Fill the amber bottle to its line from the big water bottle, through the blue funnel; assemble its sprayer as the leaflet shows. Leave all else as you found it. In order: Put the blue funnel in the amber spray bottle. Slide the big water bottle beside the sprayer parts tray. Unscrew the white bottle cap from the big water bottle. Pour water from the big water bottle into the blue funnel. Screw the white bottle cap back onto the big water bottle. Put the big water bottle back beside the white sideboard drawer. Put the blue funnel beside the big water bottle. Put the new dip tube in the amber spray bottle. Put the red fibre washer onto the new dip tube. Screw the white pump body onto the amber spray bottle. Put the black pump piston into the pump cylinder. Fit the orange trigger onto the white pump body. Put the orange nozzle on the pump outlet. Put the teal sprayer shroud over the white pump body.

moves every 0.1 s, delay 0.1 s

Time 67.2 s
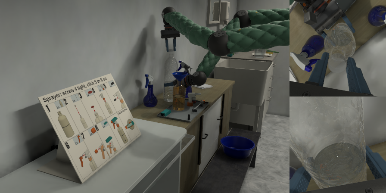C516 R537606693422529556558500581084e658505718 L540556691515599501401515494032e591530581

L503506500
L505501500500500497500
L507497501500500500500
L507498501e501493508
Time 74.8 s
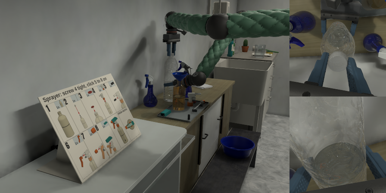C516 R537606693424529558560500580084e658506717 L540561691500600500430500429033e586510572

hold
hold
hold
L503497500500503500513
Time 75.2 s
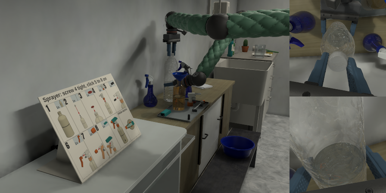C516 R537606693424528558560500580084e658505717 L541561691500600500430500429033e586510572

hold
hold
hold
hold
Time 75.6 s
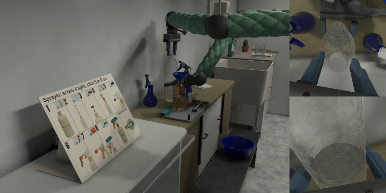C516 R537606693422529555558500581084e658505718 L541561691500600500428500430046e586510572

hold
L501499501500501500500
hold
hold
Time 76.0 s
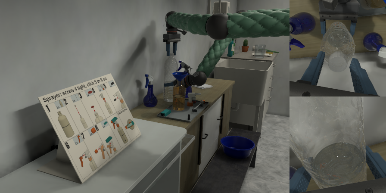C516 R537606693422529556558500581084e658505718 L541561691500600500427500431046e586510572

hold
L502485500
L502472499500499500500e503496510
L503464492502493500500
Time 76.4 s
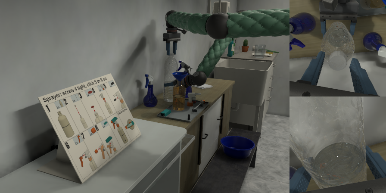C516 R537606693422529556558500581084e658505718 L541556691500600500428500431046e586508572

R501497501 L504468483505485500500
R500492503500501500500 L503479467509473499500
R497486507500503500500 L503493455513463498500
R493485516500507501500 L503501447514458497500
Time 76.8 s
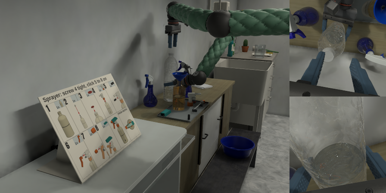C516 R537604695423529557560500580084e658504718 L541548679499599511455510411046e584509553

R491490523500510501500 L504501447515457497500
R491495530500512500500e495517489 L504501449515457495500
R491496532500512500500e494518487 L504501450515458493500
R493497533500512501500e495521488 L504500450516459491500
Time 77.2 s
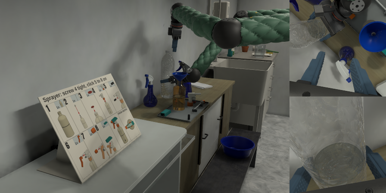C516 R532603706433530568571500570084e657506717 L542548658493595530515530406046e586517522

R495499532500512501500e495523487 L504501448517460489500
R497500528500510501500 L504500447518460487500
R499501520500508500500 L504500449518462486500
R501504515500506500500 L504500447519462484500
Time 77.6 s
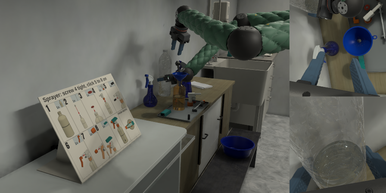C516 R530604717444529577581500559084e657511715 L543549636486588546567543439046e595523494

R501505509 L504499447520463482500
L504499447521464480500
R502500501500500500516 L504499449521467479500
L504499448522467478500e538497447
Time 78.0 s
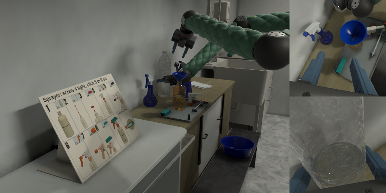C516 R530606719446530579582500557090e657514714 L544550614481576562595530493046e610525467

L503499450521469479500e537491452
L502499460517475483500
L502500474512483488500
L501499489506492494500
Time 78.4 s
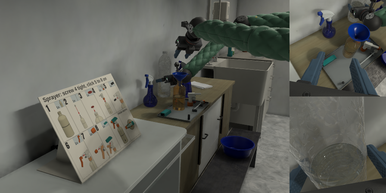C516 R530606719446530579582500557100e657514714 L544550597474565572595503532046e623520450

hold
L501498501500500500500
hold
L503497500500500500500
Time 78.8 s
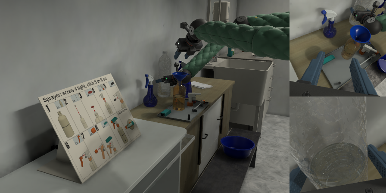C516 R530607719446530579582500557100e657514714 L544550596474564572594500534046e624520449

hold
hold
R502497501
hold
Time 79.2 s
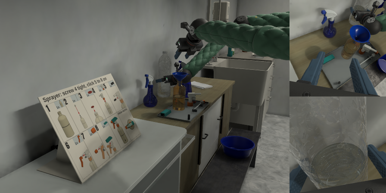C516 R530606719446530579582500557100e657514714 L544550596474564572594500534046e624520448

hold
hold
hold
R508497491
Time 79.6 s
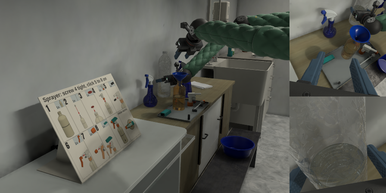C516 R530606720446530579582500557100e657514714 L544550596474564572594500534046e624520448

R515496481501500501500
R520494473501498501500
R522492470501497500500
R524489467500496500500e498490497
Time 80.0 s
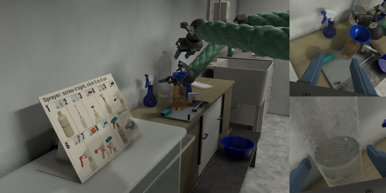C516 R537604710444528578581500559100e657510716 L544550596474564572594500534046e624520448

R526488463500495500500e498489497
R528486462500493500500e499487499
R531487461498492499460e501486503
R532487466488493494460e508483514 Le495505506
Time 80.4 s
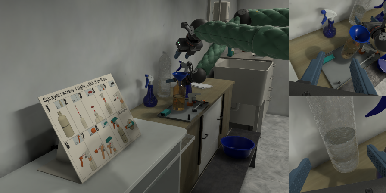C516 R548599694437529572575500566100e658502718 L544550596474564572594500534046e624519448

R534491469477494487460e517484528
R533489473467496482500e527486541
R535492473461496478500e532494545
R535490473457496477500e536498546
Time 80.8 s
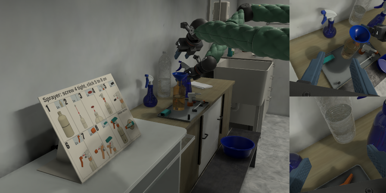C516 R559597683441561553572510569100e665495729 L544550596474564572594500534046e624520449

R536489471455496478500e536508544 Le496504504
R535487469454498482460e537521541 Le496503505
R533484468453500485478e537532539
R530486465451503490500e537547534
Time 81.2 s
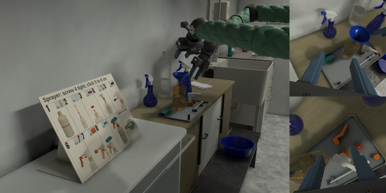C516 R573592670462592501575530559044e681496748 L544550596474564572594500534046e624519448

R525487461452507495500
R521489457452511498500
R517490457453513500500
R512492459453517501500
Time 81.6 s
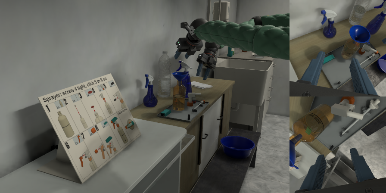C516 R583588654464577447582553522044e697515761 L544550596474564572594500534046e624520448

R505493465455520501500
R497496474457523501500e524571492
R489498485461525501500
R487500492470522500500
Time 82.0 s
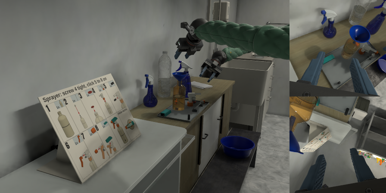C516 R583586641444536425579551466044e709542762 L544550596474564572594500534046e625520448

R487500498480517500500e483488494
R486500504485515500500e478478494
R487502505487514499500e483493491
R487504506486515499500e487507489
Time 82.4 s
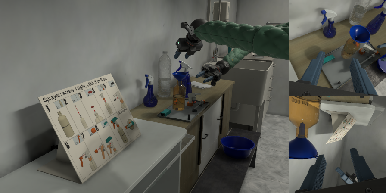C516 R576587641425515435566535433044e704537760 L544550596474564572594500534046e624520449

R477506512481522498500e486518484
R467510518475530496500e483531476
R470510518477528496500e485534475
R479508514484521497500e489529479
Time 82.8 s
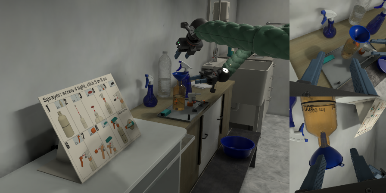C516 R565591647408503462538508408044e699546754 L544550596474564572594500534046e624520449

R490502508492512499500e493516487
R497499503e494508492
Re496503495
hold
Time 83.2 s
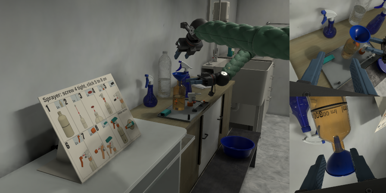C516 R562592649404502472528501404044e698549751 L544550596474564572594500534046e624520449

R500498500500500500496
R490499497
R477498493e480504482
R470497490e475503477
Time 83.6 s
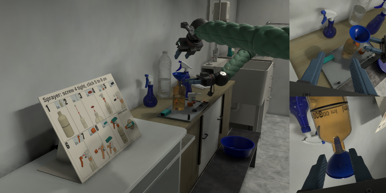C516 R557592648404502472528501404040e694550748 L544550596474564572594500534046e624520448

R470497490e476503477
R475497492e480503479
R482497495e484503483
R489493497e488499488
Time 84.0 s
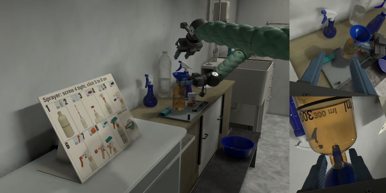C516 R546592644404502472528501404040e687550742 L544550596474564572594500534046e624520449

R495489499e491496493
R499485499e493494496
R501485500e494494497
R501489500e495498496
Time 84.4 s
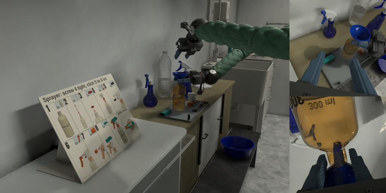C516 R544587644404502472528501404040e685546742 L544550596474564572594500534046e624520449

Re496500496
hold
hold
R502498500500500501490
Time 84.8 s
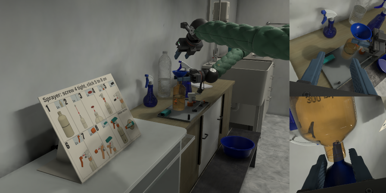C516 R544586644404502472528501404040e685546742 L544550596474564572594500534046e624520449

R502498500500500501490
R501498501499500500490
R501498501499500500470
R501498500500500500500
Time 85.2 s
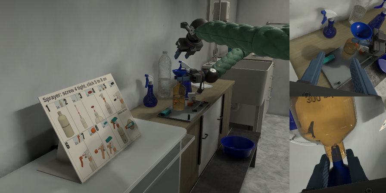C516 R544586644404501472528500404027e685546742 L544550596474564572594500534046e624520449

R502498500
hold
hold
hold
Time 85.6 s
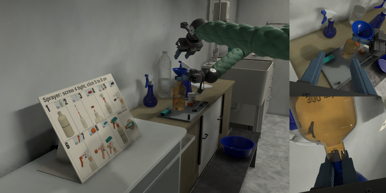C516 R544586644404502472528501404014e685546742 L544550596474564572594500534046e624520449

hold
hold
R501499500
hold
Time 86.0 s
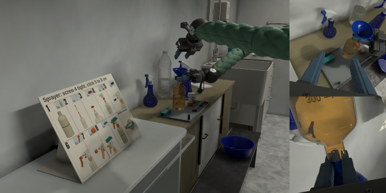C516 R544586644404502472528501404014e685546742 L544550596474564572594500534046e624520449

hold
R501498501
hold
R501497501
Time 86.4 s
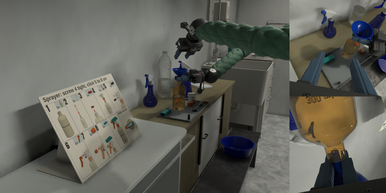C516 R544587644404502472528501404014e685546742 L544550596474564572594500534046e624520449

R502488500e495493498
R505478500501500500500e494484501
R519474493510501502500e492472504
R536478486520502504500e491461506
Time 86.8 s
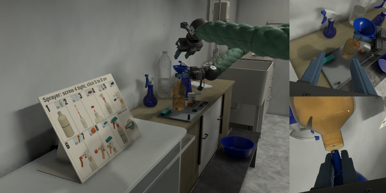C516 R545581644404502472528502404014e685543743 L544550596474564572594500534046e624520449

R550483479529503506500e488453504
R558488476534503507500e485453498
R558493476537504507500e482455492
R554493480537504507500e480459486
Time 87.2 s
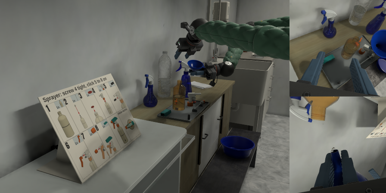C516 R568575634403505478522549416014e680520745 L544550596474564572594500534046e624520448

R544493489538503507500e480456484
R532494499538503506500e481456483 Le495505506
R514495514538503506500e485456484
R499496526538504505500e494471493
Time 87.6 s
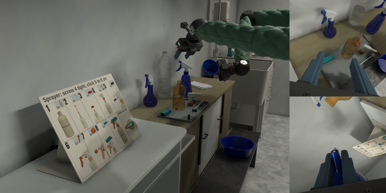C516 R581574633401506485513587452014e674501740 L544550596474564572594500534046e624520449

R482498539539503504500e504487504
R471501548538503503500e509498510
R462505552538502502500e511511512 Le496506505
R459511548537502502500e506518507
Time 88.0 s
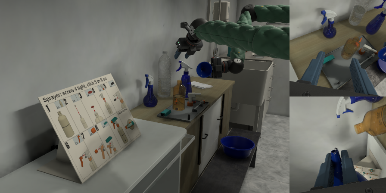C516 R570575651401508493508600504014e678498744 L544550597474564572594500534046e624520449

R457517542537502501500e497519498
R455523538538502501500e491522490 Le496504505
R454528533537502499500e486528484
R454531531537502499500e485532481
